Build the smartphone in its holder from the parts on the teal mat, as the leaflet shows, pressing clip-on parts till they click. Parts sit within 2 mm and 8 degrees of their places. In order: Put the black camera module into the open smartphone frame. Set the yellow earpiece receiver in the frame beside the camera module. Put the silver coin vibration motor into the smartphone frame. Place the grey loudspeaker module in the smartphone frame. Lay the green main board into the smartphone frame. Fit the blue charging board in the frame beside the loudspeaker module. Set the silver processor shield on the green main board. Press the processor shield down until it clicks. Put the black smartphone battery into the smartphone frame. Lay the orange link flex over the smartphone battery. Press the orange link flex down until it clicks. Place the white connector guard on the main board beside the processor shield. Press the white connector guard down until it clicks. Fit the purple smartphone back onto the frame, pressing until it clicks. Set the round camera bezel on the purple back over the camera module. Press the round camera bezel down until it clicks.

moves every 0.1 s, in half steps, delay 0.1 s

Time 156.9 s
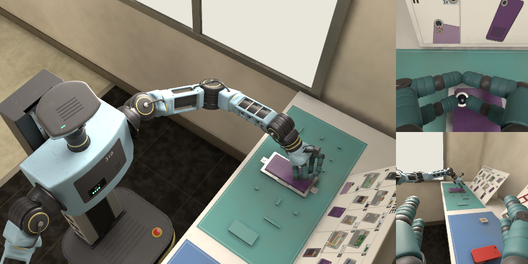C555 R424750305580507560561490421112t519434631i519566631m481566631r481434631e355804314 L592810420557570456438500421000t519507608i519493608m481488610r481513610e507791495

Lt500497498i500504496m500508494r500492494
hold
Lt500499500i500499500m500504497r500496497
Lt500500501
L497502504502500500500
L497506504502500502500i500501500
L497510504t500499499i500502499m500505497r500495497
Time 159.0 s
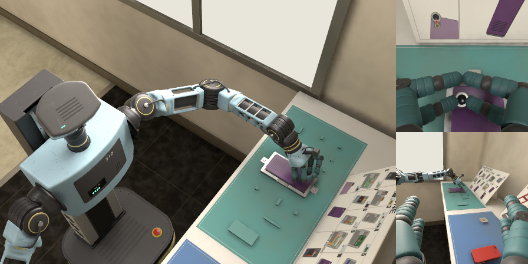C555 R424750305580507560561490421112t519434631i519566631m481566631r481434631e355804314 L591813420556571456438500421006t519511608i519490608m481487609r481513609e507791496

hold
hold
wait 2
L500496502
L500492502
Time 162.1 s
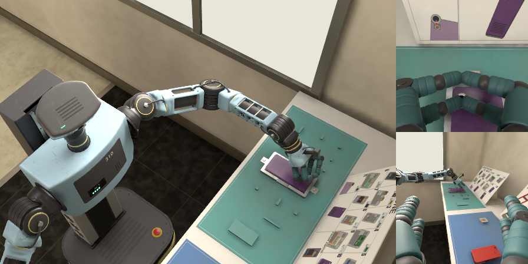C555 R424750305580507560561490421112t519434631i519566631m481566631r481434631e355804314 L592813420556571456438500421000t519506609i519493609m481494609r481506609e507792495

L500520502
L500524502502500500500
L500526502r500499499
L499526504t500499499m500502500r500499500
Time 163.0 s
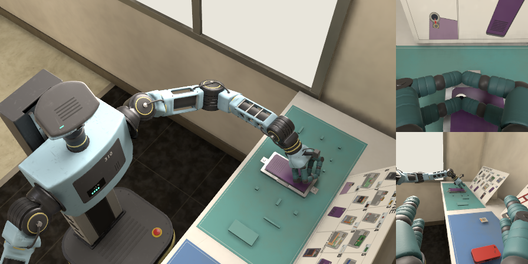C555 R424750305580507560561490421112t519434631i519566631m481566631r481434631e355804314 L592813419556571457438500421000t519506609i519493609m481494607r481506607e507792495

L499486504m500501500
Lt500500499i500501499
Lr500499499
hold
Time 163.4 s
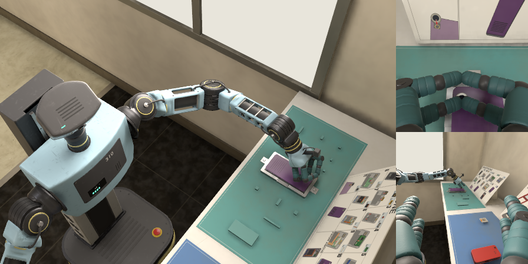C555 R424750305580507560561490421112t519434631i519566631m481566631r481434631e355804314 L592812420555571457438500421000t519506609i519493609m481493608r481506608e507791495

hold
hold
L498490502t500499500m500501500r500499500
L498480502t500505507i500494507m500495508r500506508
L495464503t500519516i500479517m500481516r500520516
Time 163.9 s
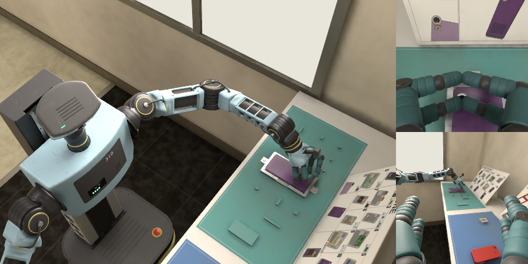C555 R424750305580507560561490421112t519434631i519566631m481566631r481434631e355804314 L592811420556571457438500421000t519507610i519493609m481492609r481507609e507791495

L493452507t500535519i500466519m500466519r500534519
L485434515i500471514m500471514r500529514
L473420525t500521506i500478507m500477508r500523508
L462410538
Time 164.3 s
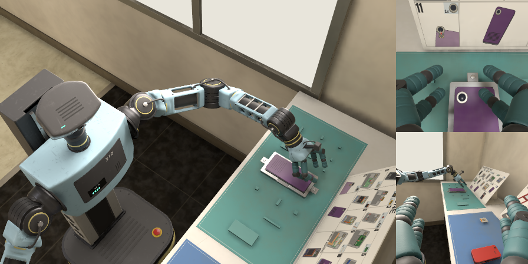C555 R424750305580507560561490421112t519434631i519566631m481566631r481434631e355804314 L590802421556571457438500421063t519541629i519462628m481462628r481538628e508788496

L455410544m500494501r500506501
L453420546t500500501i500498500m500498500r500502500
L456434540t500499500
L465452532t500499500
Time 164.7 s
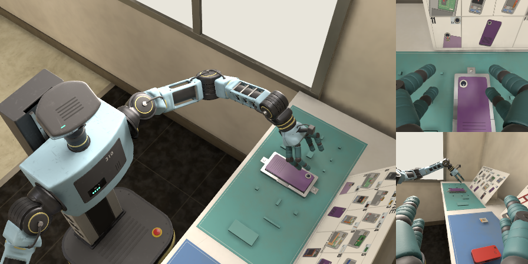C555 R424750305580507560561490421112t519434631i519566631m481566631r481434631e355804314 L583788428556571457438501421070t519543629i519457629m481457629r481543629e505783502

L475466524
L485480515
hold
hold
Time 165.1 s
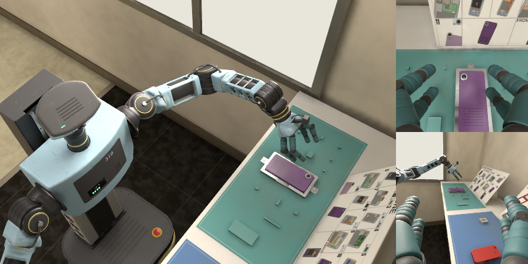C555 R424750305580507560561490421112t519434631i519566631m481566631r481434631e355804314 L580784431556571457438500421070t519543629i519457629m481457629r481543629e504781505

hold
hold
hold
hold
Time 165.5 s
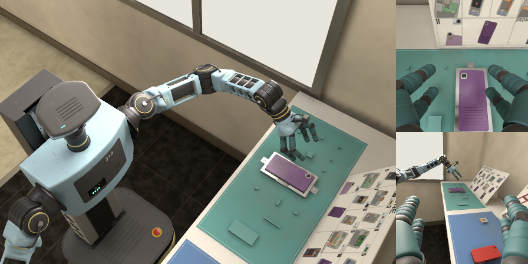C555 R424750305580507560561490421112t519434631i519566631m481566631r481434631e355804314 L580784431556571457438500421070t519543629i519457629m481457629r481543629e504781505

hold
hold
hold
hold
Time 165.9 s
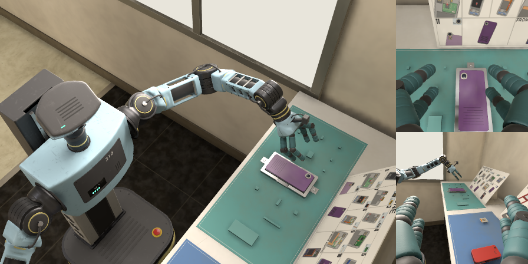C555 R424750305580507560561490421112t519434631i519566631m481566631r481434631e355804314 L580784431556571457438500421070t519543629i519457629m481457629r481543629e504781505

done
